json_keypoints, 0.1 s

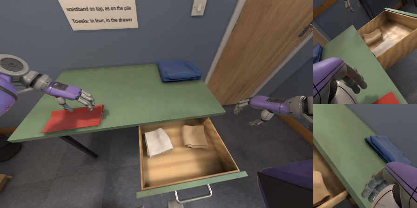R 374 -423 872, 8 3 -100, 90 42 9, 50, tips 15 14 124, 21 79 125, 4 80 126, -12 80 122. L 523 280 878, 0 -1 -100, 0 100 -1, 72, tips 15 -3 124, 21 -90 125, 4 -90 125, -12 -91 122. Base. Head -9 49. Camera 182 -12 1245, 65 -10 -75, -15 -99 0
{"right": {"points": [364.2, -426.8, 991.8, 342.5, -437.5, 869.2, 405.8, -408.0, 875.4], "thumb": [14.8, 14.3, 124.5], "index": [20.7, 79.1, 125.3], "middle": [4.3, 79.7, 125.6], "ring": [-12.4, 79.8, 121.6]}, "left": {"points": [523.0, 281.0, 998.4, 523.3, 326.2, 878.1, 523.0, 234.2, 878.7], "thumb": [15.0, -3.1, 124.2], "index": [21.3, -89.9, 125.4], "middle": [4.0, -90.3, 125.1], "ring": [-12.5, -90.6, 121.8]}, "base": [0.0, 0.0, 0.000], "head": [-0.152, 0.851]}

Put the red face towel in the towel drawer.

{"right": {"points": [364.2, -426.7, 991.5, 342.3, -437.5, 868.8, 405.9, -407.8, 875.1], "thumb": [14.7, 14.4, 124.5], "index": [20.7, 78.9, 125.3], "ring": [-12.4, 80.0, 121.7]}, "left": {"points": [534.8, 320.2, 982.0, 535.1, 366.4, 862.0, 534.9, 274.2, 861.9], "thumb": [15.0, -2.9, 124.2], "index": [21.3, -90.1, 125.4], "middle": [4.0, -90.1, 125.3], "ring": [-12.5, -91.0, 121.7]}}
